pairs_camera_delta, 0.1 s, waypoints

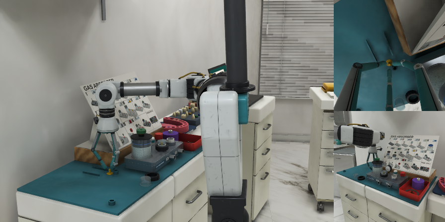R -223 216 1722, 1 97 24, 98 -5 16, 20, tips 0 -16 199, 14 8 200, -14 9 199. Base. Camera 665, -1 -97 -24

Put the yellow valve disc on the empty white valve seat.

position x=+0 y=+10 z=+2 rotation rx=+0.0 ry=+0.1 rz=+0.1 grip=-8 thumb thumb_x=+0 thumb_y=+4 thumb_z=+0 index index_x=-4 index_y=-3 index_z=+0 middle middle_x=+3 middle_y=-2 middle_z=+0 | base forward=+0 left=+0 turn_left=+0.0
